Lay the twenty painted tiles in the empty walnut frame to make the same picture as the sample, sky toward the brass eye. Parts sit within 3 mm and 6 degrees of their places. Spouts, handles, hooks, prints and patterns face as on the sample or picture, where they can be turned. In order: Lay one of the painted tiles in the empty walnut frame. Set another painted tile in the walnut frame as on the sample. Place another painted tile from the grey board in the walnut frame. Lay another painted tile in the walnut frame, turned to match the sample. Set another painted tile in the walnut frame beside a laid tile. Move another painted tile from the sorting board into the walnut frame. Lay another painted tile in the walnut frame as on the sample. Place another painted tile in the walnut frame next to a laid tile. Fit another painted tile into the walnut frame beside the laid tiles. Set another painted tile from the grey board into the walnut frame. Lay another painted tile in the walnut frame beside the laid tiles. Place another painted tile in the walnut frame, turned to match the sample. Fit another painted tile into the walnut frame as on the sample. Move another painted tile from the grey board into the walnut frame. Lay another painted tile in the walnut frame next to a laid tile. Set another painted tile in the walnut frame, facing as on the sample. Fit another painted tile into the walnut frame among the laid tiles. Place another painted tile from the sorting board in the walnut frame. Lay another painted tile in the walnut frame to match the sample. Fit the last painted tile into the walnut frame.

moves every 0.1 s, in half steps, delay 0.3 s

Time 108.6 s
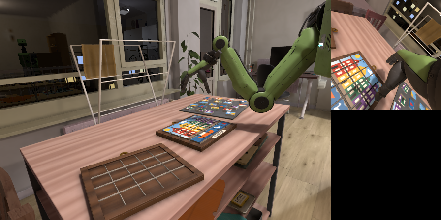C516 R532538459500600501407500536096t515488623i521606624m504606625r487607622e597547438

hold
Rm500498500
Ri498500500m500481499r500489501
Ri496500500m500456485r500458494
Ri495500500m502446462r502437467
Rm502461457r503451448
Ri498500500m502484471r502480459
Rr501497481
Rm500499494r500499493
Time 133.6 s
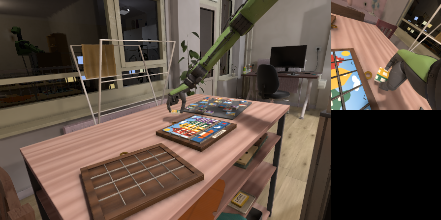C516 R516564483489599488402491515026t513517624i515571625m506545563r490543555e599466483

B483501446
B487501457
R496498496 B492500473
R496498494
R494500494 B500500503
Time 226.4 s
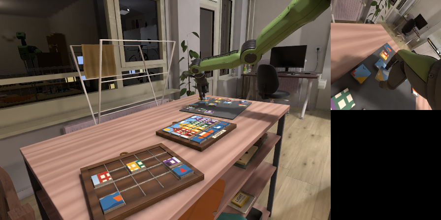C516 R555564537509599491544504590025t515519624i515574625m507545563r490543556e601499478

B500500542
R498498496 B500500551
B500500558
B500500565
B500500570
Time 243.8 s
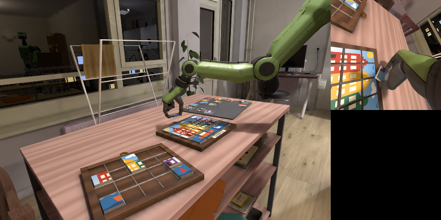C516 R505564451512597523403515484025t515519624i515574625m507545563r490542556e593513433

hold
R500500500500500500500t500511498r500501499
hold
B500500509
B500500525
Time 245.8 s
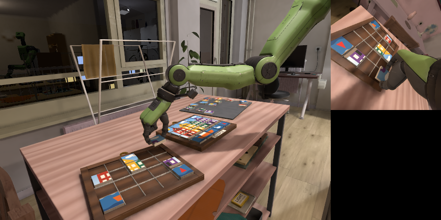C516 R489564394502597526416515448025t514519624i515574625m507545563r490543555e579513408

R500514496499498510500
R500522494499498510500
R502528494499500508500
R500528496
R500522500
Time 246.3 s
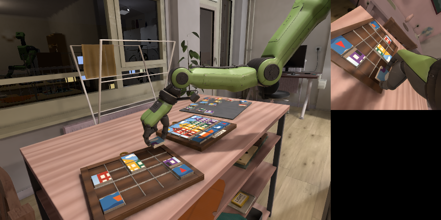C516 R489567393495597525416509447025t514519624i515574625m507545563r490543555e581515408

R500512500
R500506500
hold
hold
hold
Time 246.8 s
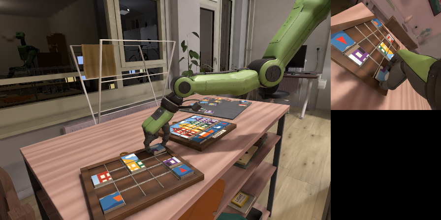C516 R489572393493597524415508447025t514519624i515574625m507545563r490543555e582515408

Rt500506499i501494499
Rt499500500i500499500
Rt500499500i500502500
Rt500497500i500503500
Rt500497500i500504500
Rt500496500i500504500m500499503r500499503
Rt501497500m500499507r500499505
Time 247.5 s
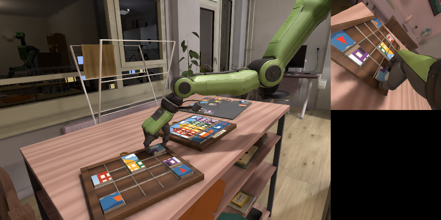C516 R489572392493597524415507447028t514517624i515577625m507545563r490543555e582515408

Rm500498507r500499505
Rm500500506r500499505
Rm500500504r500499505
Rm500500503r500499504
Rr500499503
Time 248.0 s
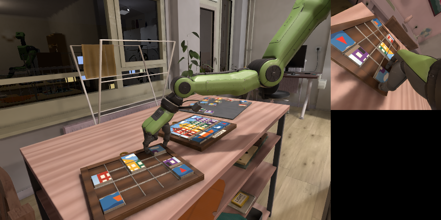C516 R489572392493597524415507447033t515514624i515580625m507543570r490542561e582515408

hold
Rm500500501
hold
R500494500
R500486500
R500474504
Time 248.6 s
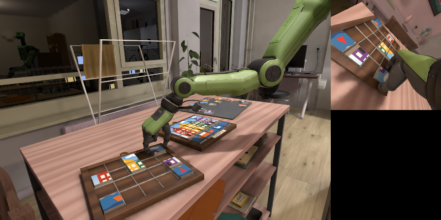C516 R489572392493597524415507447033t515513624i515580625m507543574r490540566e582515408

R499464512
R492464533502504504500
R484474561507508510500
R482488588509512511500
R482496606511514513500
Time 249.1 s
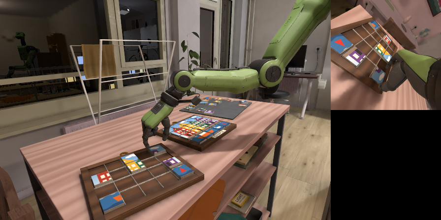C516 R488565396492596525415507449033t515513624i515581625m507543574r490540566e582516410

R488500611511514513500
R496504609511512511500
R501504590511510509500
R501504564506508506500
R503504536504504504500
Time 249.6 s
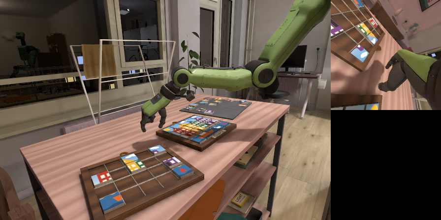C516 R484564422486592535409502459033t515513624i515581625m507543574r490540566e585518423

R501502516
hold
hold
hold
B500500498
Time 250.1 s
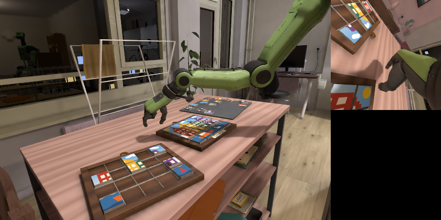C516 R484564431484591539407500462033t515513624i515581625m507543574r490540566e586518428

B500500490
B500500477
B500500464
R502500502 B500500453
R502500502 B500500444
R502500502 B500500436
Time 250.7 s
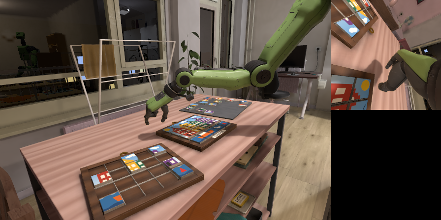C516 R488564441486591540405500468033t515513624i515581625m507543574r490540566e589518432

B500500429
B500500424
B500500421
B500500420
R502498500500500500500 B500500421
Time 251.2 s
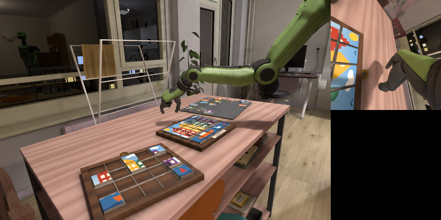C516 R508564479496590542400500492033t515513624i515581625m507543574r490540566e604518446

B500500423
B500500428
R500500500 B500500435
B500500443
R498500500 B500500452
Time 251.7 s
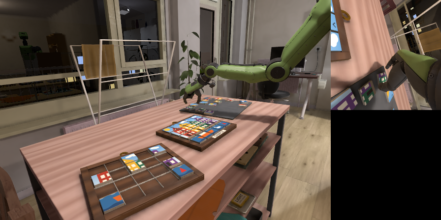C516 R542564516509591542402500520033t515513624i515581625m507543574r490540566e625519457

B500500463
B500500475
R498500498 B500500488
R496500498
hold
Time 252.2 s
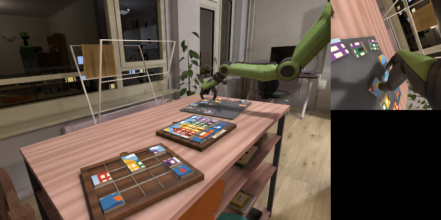C516 R566564533515591540407500536033t515513624i515581625m507543574r490540566e638518461

hold
hold
hold
R508504503
R517510507502502500500
